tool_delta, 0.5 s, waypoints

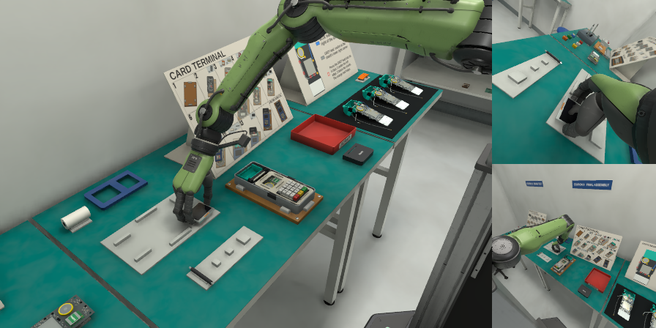R -111 603 679, 1 100 -1, -54 0 -84, 51, tips 15 13 124, 24 79 125, 7 79 125, -10 40 59. Base. Camera 1443, 0 57 82, 100 0 0

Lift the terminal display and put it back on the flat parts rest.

R500500467500499501486t501515498i499491499m500492499r500501497 B500500500
